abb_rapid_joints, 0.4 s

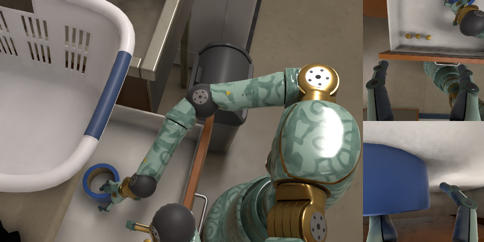R joints 90 -10 -107 62 41 -56 -9, 528 161 756, 68 18 -71, -26 97 -1, 40, tips 0 -26 97, 0 25 97. L joints 142 75 -93 119 -70 109 -43, 326 271 1026, 21 0 -98, 0 -100 0, 83, tips 0 50 96, 0 -49 97. Torso joints 242. Camera 246 402 1819, 11 -44 -89, -97 -26 1
T_ROB_R: MoveAbsJ [89.8,-10.5,-106.9,62.1,41.5,-56.3,-9.2], vmax, fine, tool0;
T_ROB_R: g_MoveTo 40.1;
T_ROB_R: Set_thumb [0.0,-25.6,96.5];
T_ROB_R: Set_index [0.0,25.4,96.9];
T_ROB_L: MoveAbsJ [141.8,75.0,-93.0,118.7,-69.6,109.1,-43.1], vmax, fine, tool0;
T_ROB_L: g_MoveTo 83.2;
T_ROB_L: Set_thumb [0.0,49.6,96.4];
T_ROB_L: Set_index [0.0,-49.3,96.7];
Set_torso [242.0];

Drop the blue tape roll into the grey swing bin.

T_ROB_R: g_MoveTo 25.4;
T_ROB_R: Set_thumb [0.0,-17.2,96.6];
T_ROB_R: Set_index [0.0,17.5,96.9];
